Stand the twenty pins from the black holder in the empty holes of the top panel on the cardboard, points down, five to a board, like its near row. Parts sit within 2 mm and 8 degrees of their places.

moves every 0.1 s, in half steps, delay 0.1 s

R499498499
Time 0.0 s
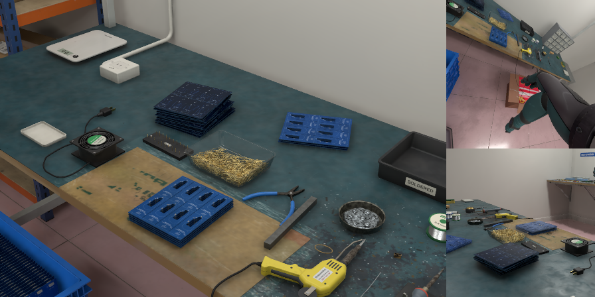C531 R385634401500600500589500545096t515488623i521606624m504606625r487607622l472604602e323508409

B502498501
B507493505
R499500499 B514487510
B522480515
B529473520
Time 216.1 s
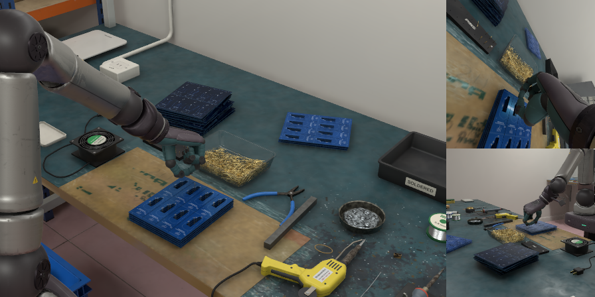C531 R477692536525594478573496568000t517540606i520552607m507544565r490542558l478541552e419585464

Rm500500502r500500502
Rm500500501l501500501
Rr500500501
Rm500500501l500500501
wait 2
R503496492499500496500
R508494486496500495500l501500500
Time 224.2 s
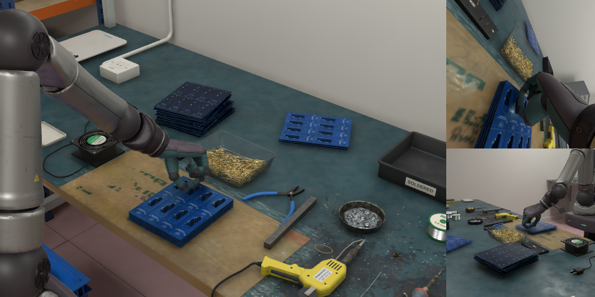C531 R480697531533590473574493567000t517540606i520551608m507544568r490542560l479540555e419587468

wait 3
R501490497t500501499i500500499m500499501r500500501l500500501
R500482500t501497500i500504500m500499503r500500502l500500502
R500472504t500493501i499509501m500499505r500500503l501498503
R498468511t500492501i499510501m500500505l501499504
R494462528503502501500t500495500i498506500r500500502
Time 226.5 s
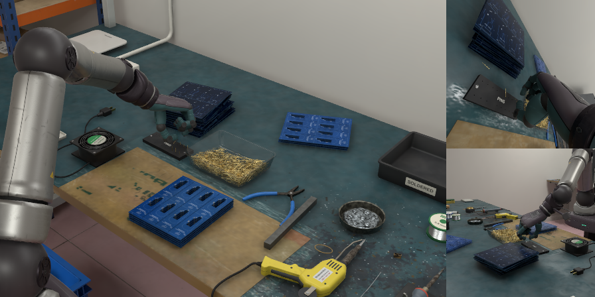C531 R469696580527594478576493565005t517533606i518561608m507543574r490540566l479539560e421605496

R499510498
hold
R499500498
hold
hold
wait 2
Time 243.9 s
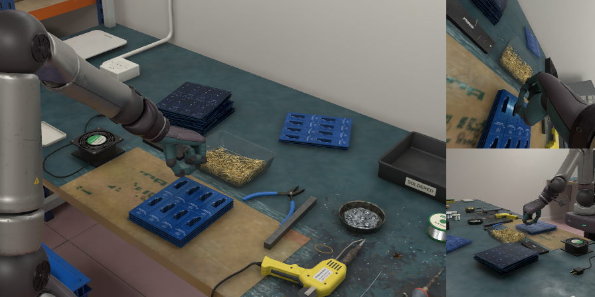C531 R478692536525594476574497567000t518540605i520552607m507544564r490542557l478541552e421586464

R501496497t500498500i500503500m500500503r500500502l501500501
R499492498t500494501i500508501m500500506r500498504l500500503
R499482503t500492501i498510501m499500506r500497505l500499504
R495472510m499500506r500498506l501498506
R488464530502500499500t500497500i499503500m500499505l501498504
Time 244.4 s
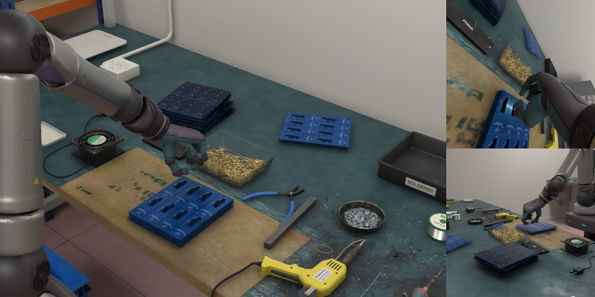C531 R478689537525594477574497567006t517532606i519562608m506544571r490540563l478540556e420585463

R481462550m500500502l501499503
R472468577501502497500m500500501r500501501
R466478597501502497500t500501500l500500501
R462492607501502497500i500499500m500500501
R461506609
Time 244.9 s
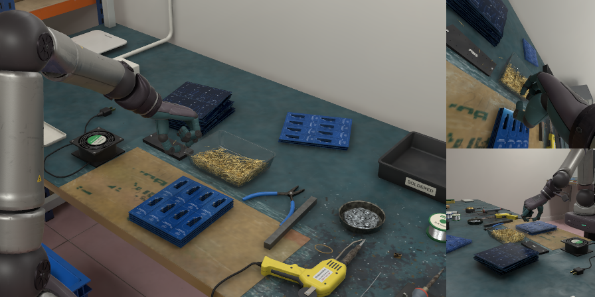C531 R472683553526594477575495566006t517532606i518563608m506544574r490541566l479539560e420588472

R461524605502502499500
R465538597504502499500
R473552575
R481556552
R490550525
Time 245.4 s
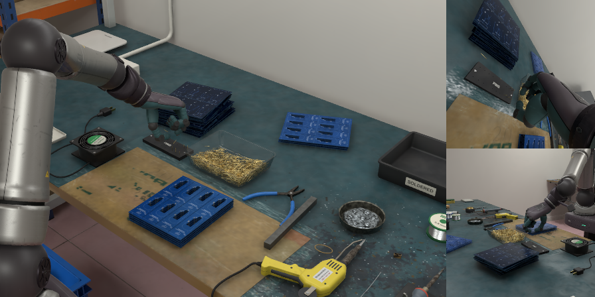C531 R465692573527594478576494565005t518532606i518562608m506544574r490541566l479539560e419599489

R495536510501500497500
R499526503
R500518500
R499512498t500501500
hold
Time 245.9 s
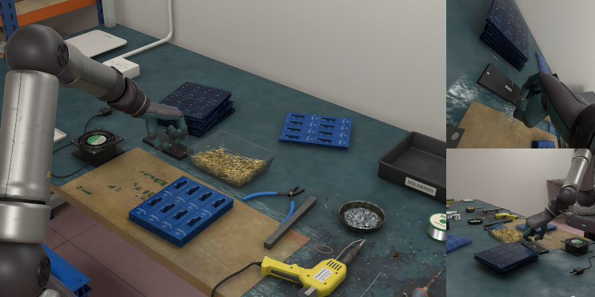C531 R464699575528594478576493565005t518533606i518562608m506544574r490541566l479539560e419602493

hold
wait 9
Rt500504500i500495500
hold
Ri500495500
Ri501495500
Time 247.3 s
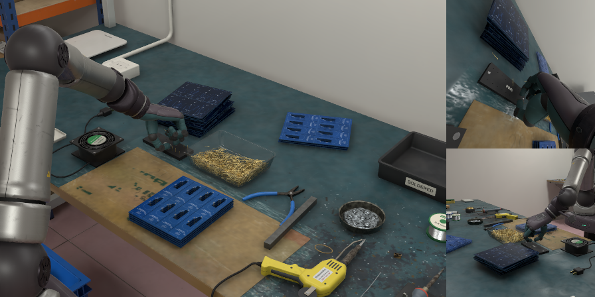C531 R464699575528594478576493565000t518536606i518558608m506544574r490541566l479539560e419602493

Rt500501500i501495500
Rt500497500i500497499
Rt501504498i501495497m500500499r500500499l500500499
Rt500503500i500498500m500499500r500499500l501500500
Rm500500501
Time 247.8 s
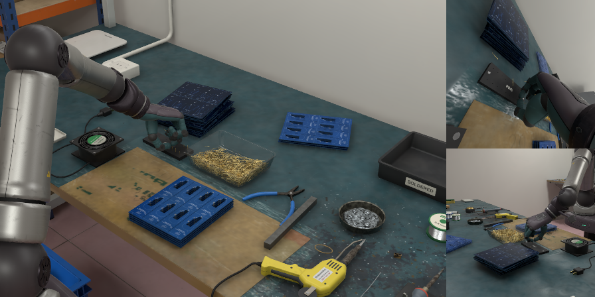C531 R464699575528594478576493565000t518539606i520551607m506543574r490540565l479539559e419602493

Rt500503501m500500501r500500501l500500501
Rt500504500
Rt501508495i502491494m500500498r500501499l500500499
Rt502515489i504484488m500500497r500500497l501500497
Rt503520484i505479482m500500497
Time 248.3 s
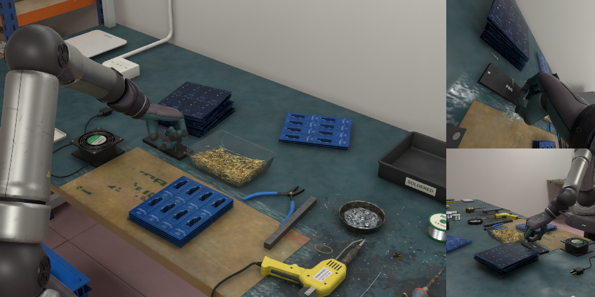C531 R464699575528594478576493565000t518541607i519552608m506543574r490540566l479539559e419602493

R499498498m500500497r500500497l501500497
R498496501t503518487i505482485m500500497r500500497
R496496501t502514491i503485489m500500497r500500497l500500498
Rt501510494i502489493m500500497r500500497l500500498
Rm500500497r500500497l500500498
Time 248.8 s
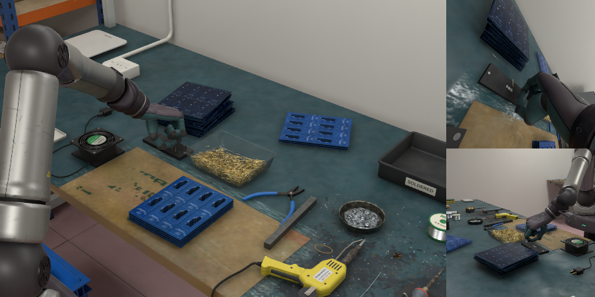C531 R464698575528594478576493565000t518541606i519552608m506543569r490540561l479539555e418602493

Ri502489492m500500497l500501498
Rm500500497r500501497l500501498
hold
Rm500501498l500501498
hold
Rm500501498r499501499l500501499
hold
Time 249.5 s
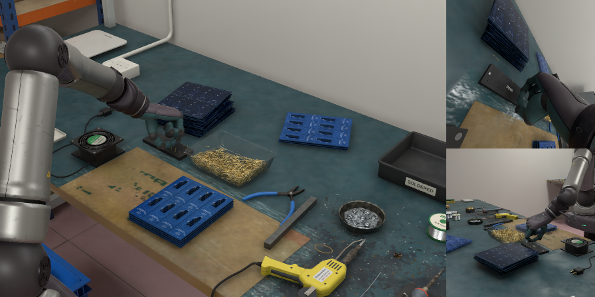C531 R464698575528594478576493565000t518541607i519552609m506545562r490542556l478541551e418602493

hold
Rt501505497i501494496
Rt501500500i500499500m500500501r501500500
Rt500498500i500502500
Rt500495500i500505500
R499498498t500492500i499510500m500499503r500499502l500499501
Rt500494500i499508500m500499506r499499506l501497503
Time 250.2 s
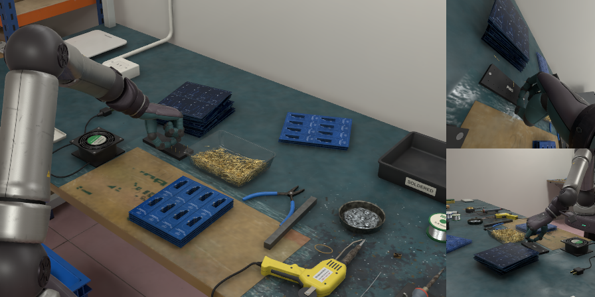C531 R464698575528594478576493565000t518536607i519557609m506544564r491541557l478541551e418602493

Rm500500506l500498505
Ri499501499m500500506
Rm500500505r500500502l500500502
Rr500500502l501500502
Rr500500502
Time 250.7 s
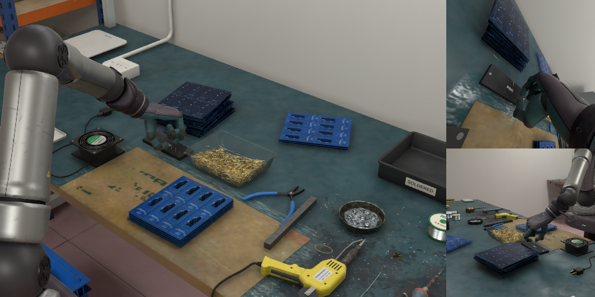C531 R464698575528594478576493565005t518533607i518561608m507544573r490540563l479539557e418602493

R501498497m500500501r500500502
Rr500500502l500500502
hold
hold
Rl500500501
hold
hold
R501500497
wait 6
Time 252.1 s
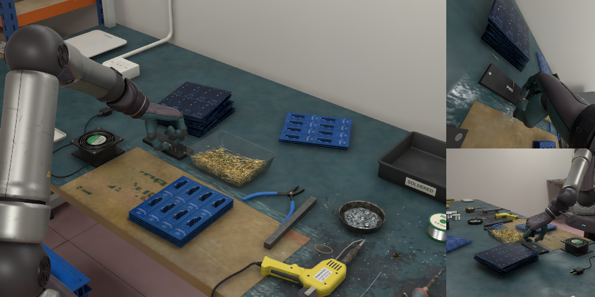C531 R464698575528594478576493565005t518533607i518561608m507543574r490540566l478539559e418602493

R501498497t500505500i501495500
hold
Ri501495500
Ri500495500
Ri500495500
Rt499501500i500496500
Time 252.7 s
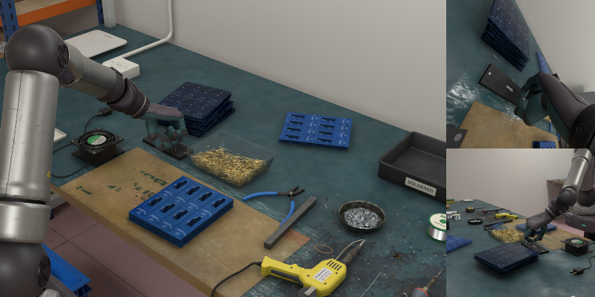C531 R464698575528594478576493565000t518538607i519554608m507543574r490540566l478539559e418602493

Rt500503500
Rt500504500
Rt500505500
Rt500505497i501494497
Rt502512492i503487491m500500497r500500497l501501498
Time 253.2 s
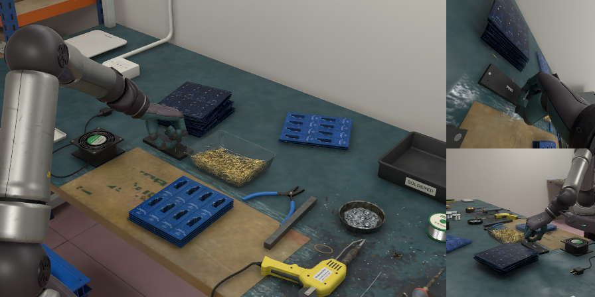C531 R464698575528594478576493565000t517541607i519552609m507543574r490540566l478539559e418602493

Rt503519485i505480484
Rt504521483i505479482m500500497r500500497l501501497
Rt504522483m500500497r500500497
Rm500500497l500500498
R499494498m500500497r500500497l500500498
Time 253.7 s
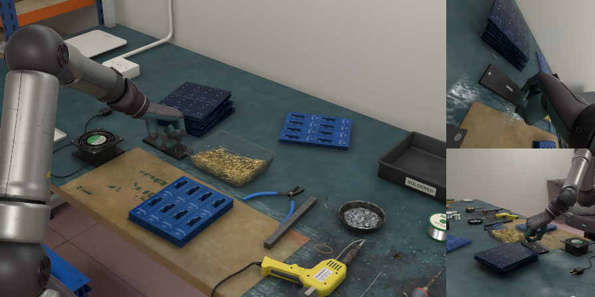C531 R464698575528594478576493565000t518541607i519552608m507544569r490541561l479540556e418602493

R499492498m500500497l500500498
Rm500500497r500501497l500501498
hold
Rm500500497r500501498l500501498
hold
Rm500501498r500501498l500501498
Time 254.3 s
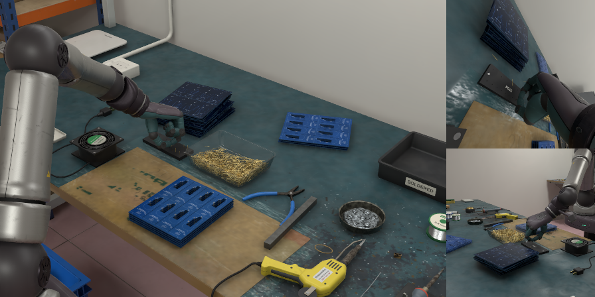C531 R464698575528594478576493565000t518541607i519552608m507544563r490542557l478541552e418602493

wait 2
R501496497
R501492497
R501490497
R499490498
R499488498
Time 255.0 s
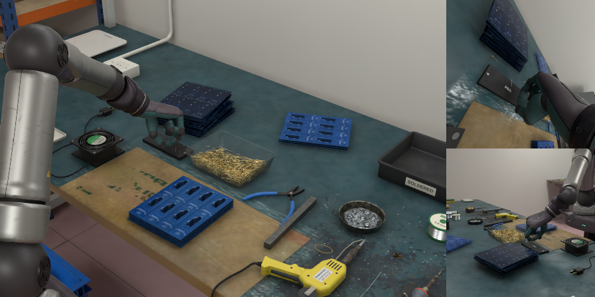C531 R464697575528594478576493565000t518541607i519552608m507545563r490542556l478542551e419601492

R499486496
R500480496
R503474490
R507462478501500502500
R513454461
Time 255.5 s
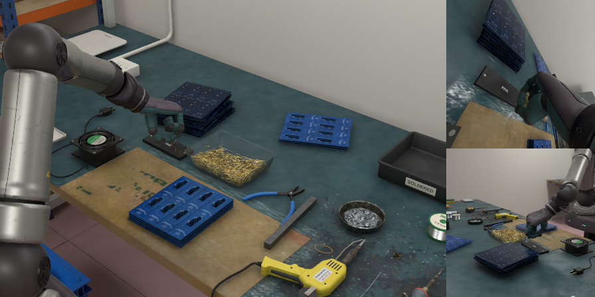C531 R464693575528594478576493565000t518541607i519552608m507545563r490542556l478542551e419599489

R524454433499500503500
R532462411
R537474396499498503500
R537484389
R539498389498498501500
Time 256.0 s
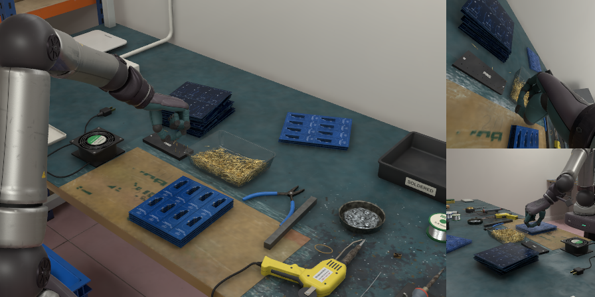C531 R471685556526594478575494566000t518541607i519552608m507545563r490542556l478542551e420590474

R537510391496498501500
R532522406
R524528424499498503500
R515530451
R508528471
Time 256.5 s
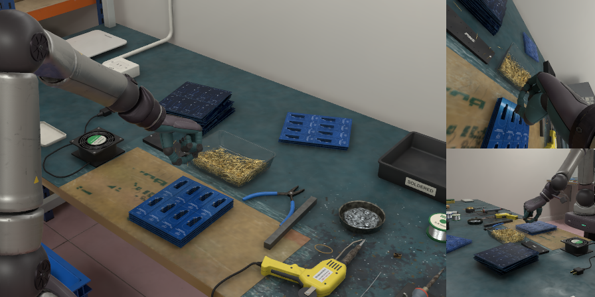C531 R477689538525594477574496567000t518541607i519552608m507545563r490542556l478542551e419585464

R504518488
hold
hold
hold
hold
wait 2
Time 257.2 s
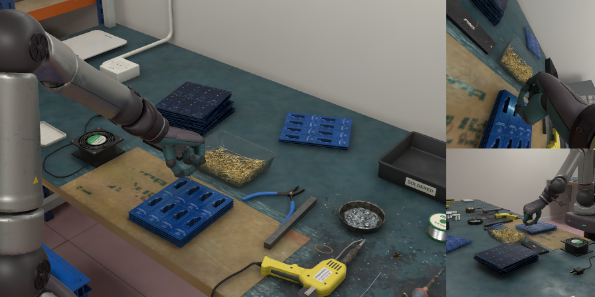C531 R477692536525594477574496567000t518541607i519552608m507545563r490542556l478542551e420586465

R505500490497500503500
R509500484494500507500
R510500481493500509500
R508500482493500509500
R505502485
R503504490
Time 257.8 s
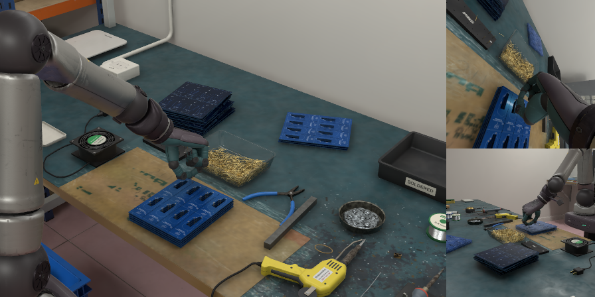C531 R479692533520594473574503567000t518541607i519552608m507545563r490542556l478542551e422586464

hold
R501504497
hold
R501504497
hold
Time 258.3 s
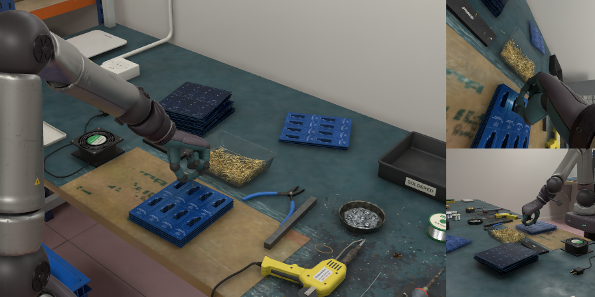C531 R479693533520594473574504567000t518541607i519552608m507545563r490542556l478542551e422586464

hold
hold
hold
hold
R499498496
R499496496
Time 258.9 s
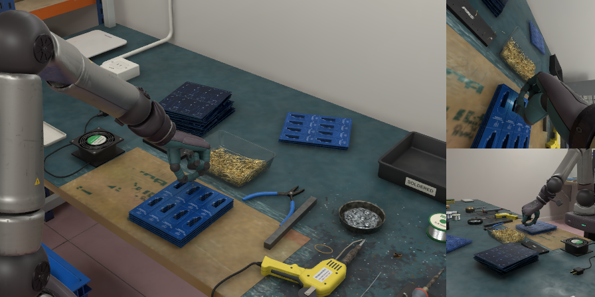C531 R479693533520594473574504567000t518541607i519552608m507545563r490542556l478542551e422586465

hold
hold
R501500497
R501502497
hold
hold
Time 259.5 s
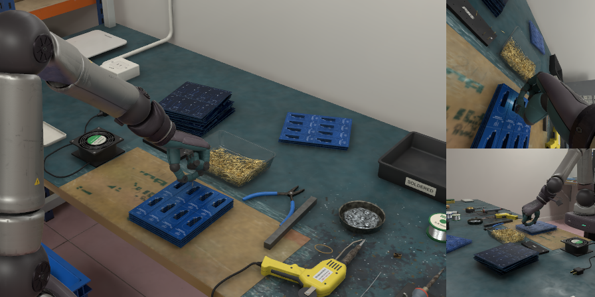C531 R479693532520594473574504567000t518541607i519552608m507545563r490542556l478542551e422586464

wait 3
R501498497
R501496497
hold
hold
R499500498
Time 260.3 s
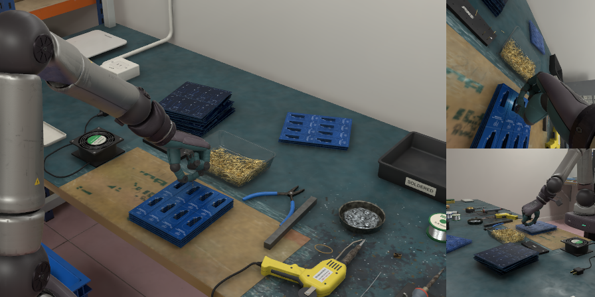C531 R479693532520594472574504567000t518541607i519552608m507545563r490542556l478542551e422586464

R499502498
hold
hold
hold
hold
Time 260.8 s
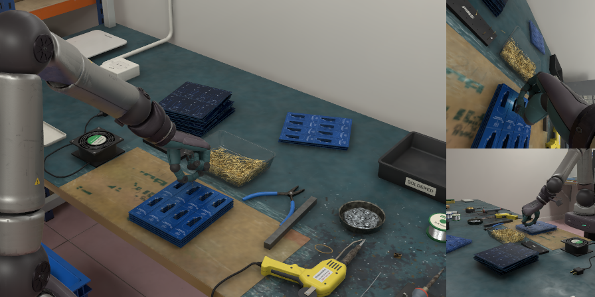C531 R479694532520594473574504567000t518541607i519552608m507545563r490542556l478542551e422586465

hold
R499502498
hold
R499506496
R499506496
hold
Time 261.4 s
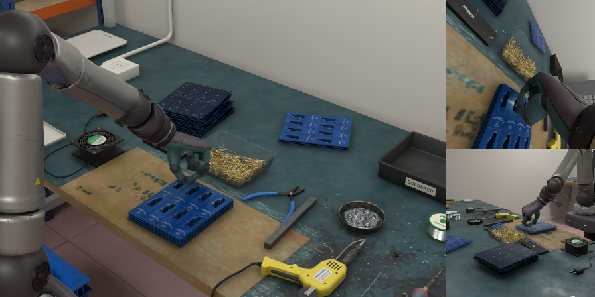C531 R479694532520594472574504567000t518541607i519552608m507545563r490542556l478542551e422586465

hold
hold
hold
hold
R501498497
R501496497
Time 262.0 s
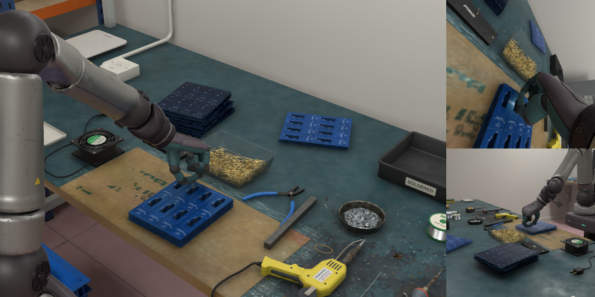C531 R479695532520594473574504567000t518541607i519552608m507545563r490542556l478542551e422586465

hold
R501496497
R501500497
R501502497
Re509500501
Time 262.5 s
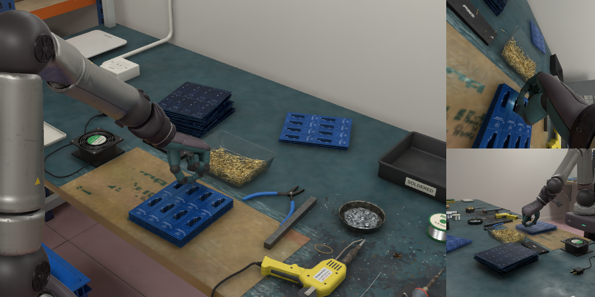C531 R479695532520594473574504567000t518541607i519552608m507545563r490542556l478542551e422586465

hold
hold
hold
hold
Rt502512493i502488492
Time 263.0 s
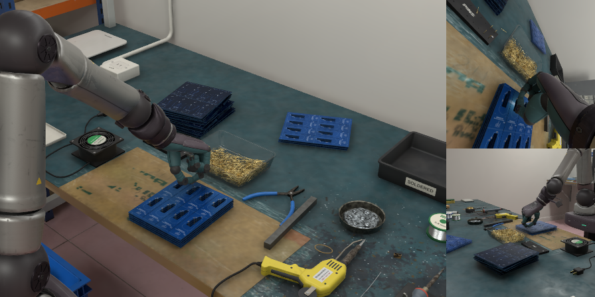C531 R479695532520594472574504567000t518541607i519552608m507545563r490542556l478542551e423586465

R499500498t500499500i500499500
Rt500498500i500502500
Rt500495500i499504500
Rt500493501i499509500m500499505r500500503l500498504
Rt500495500i499508500m500498507r500499504l500499503
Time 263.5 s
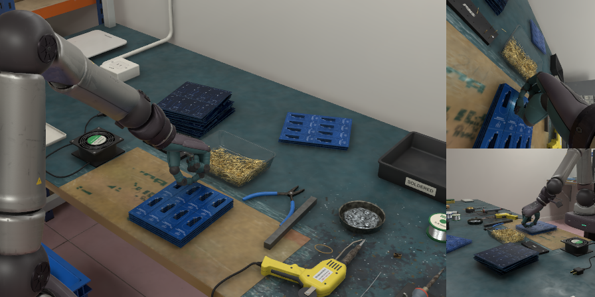C531 R479695532520594472574504567001t518535607i519558608m507544565r490542558l478541553e423586465

Rt500497499m500499509r500498508l501498506
Ri500501499l501500503
Rm499501504l500500503
Rr500500502l500500502
R501496497r500500502
R501490497m500500501
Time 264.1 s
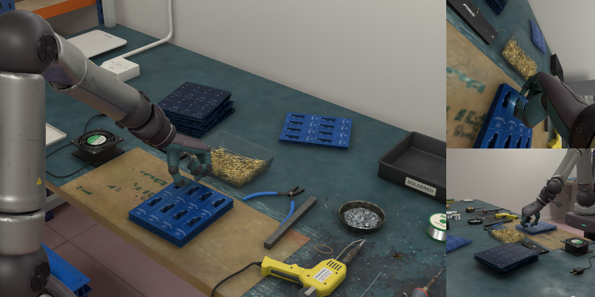C531 R479695532520594472574504567004t518533606i518561608m506544573r490540565l478540558e423586465

R500480500l500500501
R498470507502500499500
R494462524
R490456547503502497500l501499501
R486454576503502497500
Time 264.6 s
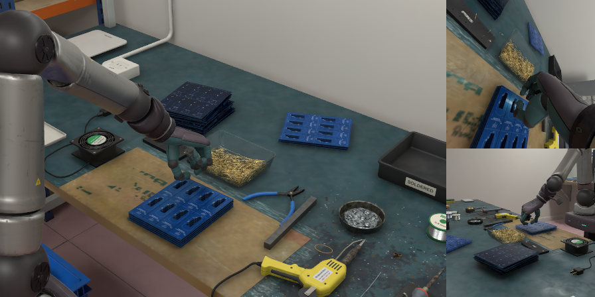C531 R479690535520594473574503567004t518533606i518561608m506543574r490540566l478540559e422585464

R481458602504502494500
R479468617504502494500
R476482627504502494500
R476502627504502494500
R476524623506500493500
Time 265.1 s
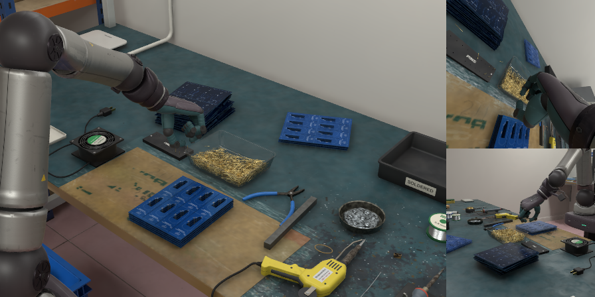C531 R475683559523594475576499565004t518533606i518561608m506543574r490540566l479539560e423592478

R479544602
R486560574505500496500
R491560544505502496500
R497552520
R498536507
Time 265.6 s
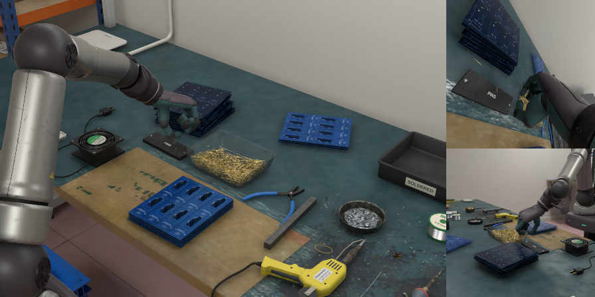C531 R471695578527594478576494565004t518533606i518561608m506543574r490540566l479539560e422603494

R500524500
R500516496
hold
hold
hold
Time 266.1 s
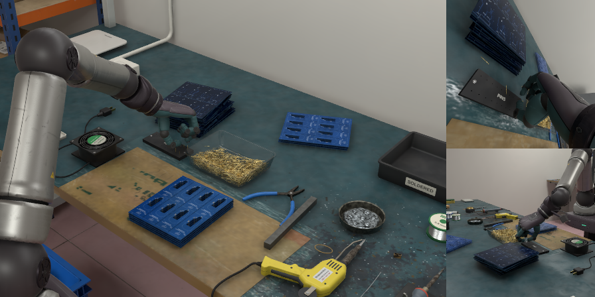C531 R471698578527594478576493565004t518533606i518561608m506543574r490540566l479539560e422604495

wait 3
Rt500505500i500495500
hold
Ri500495500
Ri501495500
Ri501495500
Rt500501500
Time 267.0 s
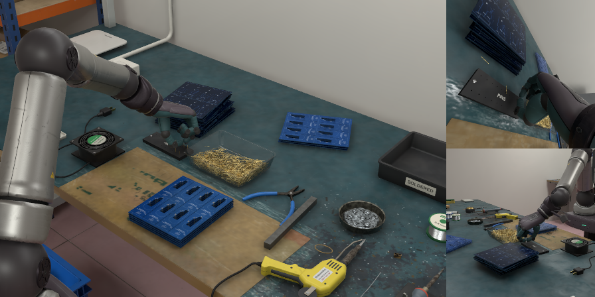C531 R471698578527594478576493565000t518538606i519554608m506543574r490540566l479539560e422604495

Rt500503500
Rt500504500
Rt500504500
Rt500501499i500497499r500500499l500500499
Rt501505496i501493496m500500498r500500498l500500498
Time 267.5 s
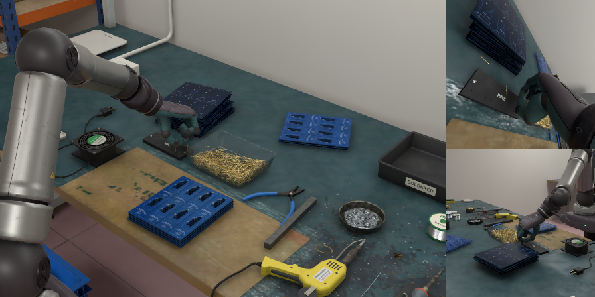C531 R471698578527594478576493565000t518541607i519553608m506543574r490540566l479539560e422604495

Rt502513491i503485490m500500497r500500497l500500497
Rt504521485i505480484m500500497r500500497
Rt504522484i505480483m500500497r500500497l501500497
Ri505479482m500500497r500500497
Rm500500497r500500497l501501498
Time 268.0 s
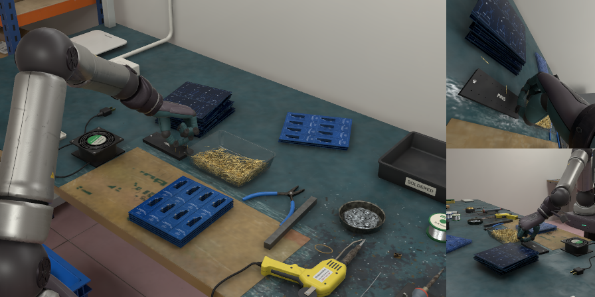C531 R471698578527594478576493565000t518540607i519551608m506544570r491540562l479539556e422604495

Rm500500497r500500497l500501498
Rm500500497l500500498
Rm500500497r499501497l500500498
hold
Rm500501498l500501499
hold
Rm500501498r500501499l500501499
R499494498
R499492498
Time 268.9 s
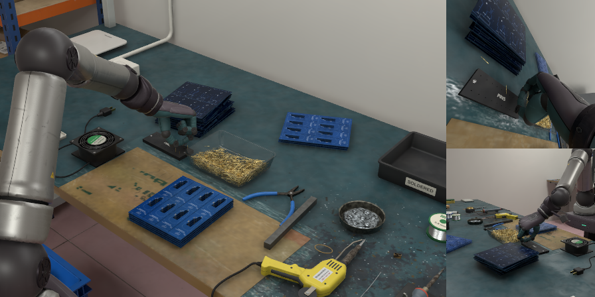C531 R471698578527594478576493565000t518540607i519551608m506545563r490541557l478541551e422604495

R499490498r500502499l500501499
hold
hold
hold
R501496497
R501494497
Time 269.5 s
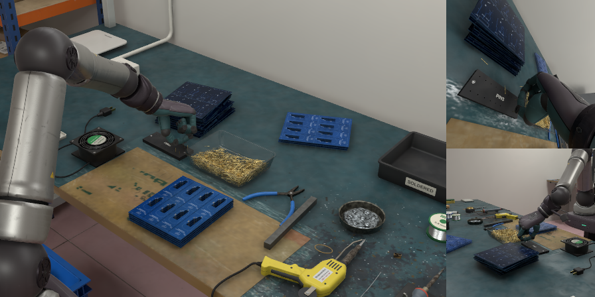C531 R471697578527594478576493565000t518540607i519551608m506545563r490543556l478542551e422604495

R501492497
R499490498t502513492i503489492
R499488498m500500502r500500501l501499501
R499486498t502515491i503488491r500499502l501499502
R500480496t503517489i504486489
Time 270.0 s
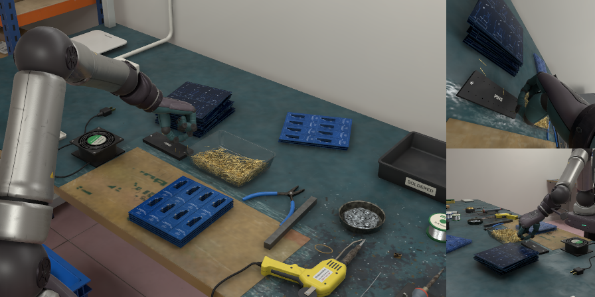C531 R471695578527594478576493565000t517542606i519550608m506545564r490543557l478541552e422603494

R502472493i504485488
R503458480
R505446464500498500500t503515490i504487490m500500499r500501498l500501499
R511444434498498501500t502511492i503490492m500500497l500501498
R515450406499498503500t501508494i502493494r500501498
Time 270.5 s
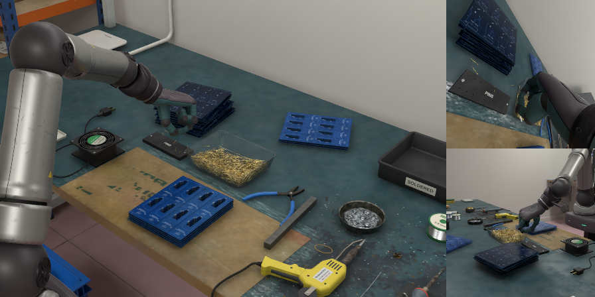C531 R472686571527594478575494565000t517542606i519550608m506545562r490543556l478542551e422597487

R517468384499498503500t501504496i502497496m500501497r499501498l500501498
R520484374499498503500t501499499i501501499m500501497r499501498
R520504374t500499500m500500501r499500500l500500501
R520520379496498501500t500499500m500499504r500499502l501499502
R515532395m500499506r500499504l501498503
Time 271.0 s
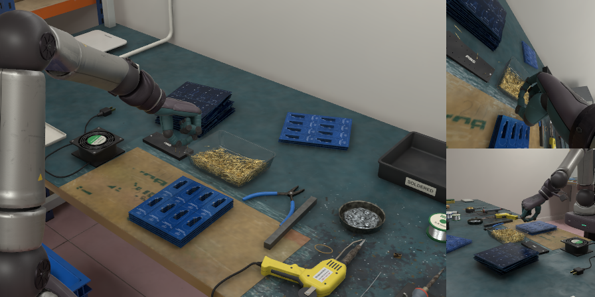C531 R476684547526594478575495566000t517540605i520552607m506545562r489543556l478542551e420587468

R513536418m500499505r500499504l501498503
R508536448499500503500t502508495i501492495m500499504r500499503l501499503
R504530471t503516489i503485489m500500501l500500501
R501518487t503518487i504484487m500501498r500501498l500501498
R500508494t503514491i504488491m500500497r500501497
